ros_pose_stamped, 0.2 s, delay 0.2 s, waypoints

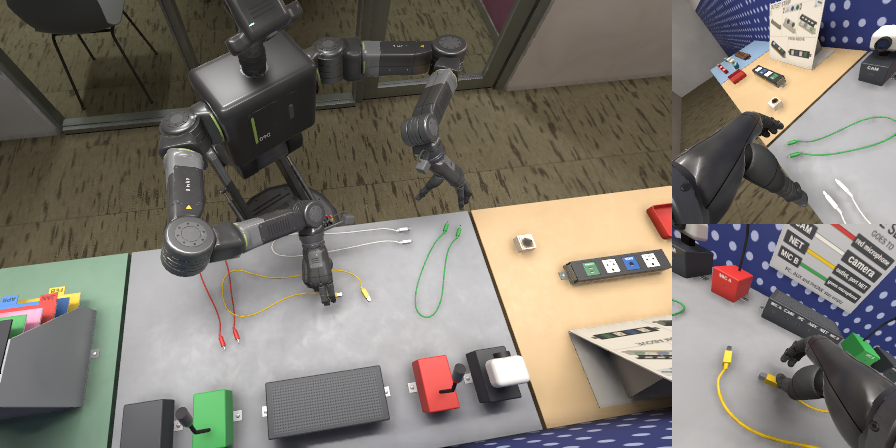R 502 -124 866, 29 3 -96, 81 -55 23, 23, tips 17 47 122, 21 85 126, 4 86 126, -9 33 67, -19 34 61. L 520 238 984, 17 -20 -97, -77 -64 0, 96, tips 15 12 123, 21 -106 124, 4 -106 125, -13 -107 122, -28 -104 102. Base. Camera 734 -307 1851, -34 28 -90, 61 79 2
right_pose: {position: {x: 0.5015, y: -0.1242, z: 0.8664}, orientation: {x: 0.869, y: 0.472, z: 0.138, w: 0.055}}
right_gripper: {position: 0.0233}
right_thumb: {thumb_x: 0.0166, thumb_y: 0.0473, thumb_z: 0.1220}
right_index: {index_x: 0.0211, index_y: 0.0854, index_z: 0.1257}
right_middle: {middle_x: 0.0042, middle_y: 0.0857, middle_z: 0.1256}
right_ring: {ring_x: -0.0088, ring_y: 0.0332, ring_z: 0.0668}
right_little: {little_x: -0.0195, little_y: 0.0342, little_z: 0.0606}
left_pose: {position: {x: 0.5197, y: 0.2381, z: 0.9840}, orientation: {x: 0.898, y: -0.420, z: 0.119, w: 0.054}}
left_gripper: {position: 0.0960}
left_thumb: {thumb_x: 0.0150, thumb_y: 0.0120, thumb_z: 0.1231}
left_index: {index_x: 0.0211, index_y: -0.1057, index_z: 0.1242}
left_middle: {middle_x: 0.0040, middle_y: -0.1063, middle_z: 0.1253}
left_ring: {ring_x: -0.0125, ring_y: -0.1069, ring_z: 0.1216}
left_little: {little_x: -0.0281, little_y: -0.1044, little_z: 0.1022}
base: {forward: 0.0000, left: 0.0000, turn_left: 0.000}

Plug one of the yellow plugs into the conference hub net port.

right_pose: {position: {x: 0.4997, y: -0.1254, z: 0.8398}, orientation: {x: 0.856, y: 0.495, z: 0.139, w: 0.051}}
right_gripper: {position: 0.0235}
right_thumb: {thumb_x: 0.0168, thumb_y: 0.0474, thumb_z: 0.1220}
right_index: {index_x: 0.0219, index_y: 0.0855, index_z: 0.1260}
right_middle: {middle_x: 0.0042, middle_y: 0.0859, middle_z: 0.1256}
right_ring: {ring_x: -0.0089, ring_y: 0.0332, ring_z: 0.0668}
right_little: {little_x: -0.0189, little_y: 0.0338, little_z: 0.0609}
left_pose: {position: {x: 0.5197, y: 0.2385, z: 0.9840}, orientation: {x: 0.898, y: -0.420, z: 0.119, w: 0.057}}
left_index: {index_x: 0.0211, index_y: -0.1056, index_z: 0.1242}
left_middle: {middle_x: 0.0040, middle_y: -0.1062, middle_z: 0.1253}
base: {forward: -0.0004, left: -0.0002, turn_left: 0.000}
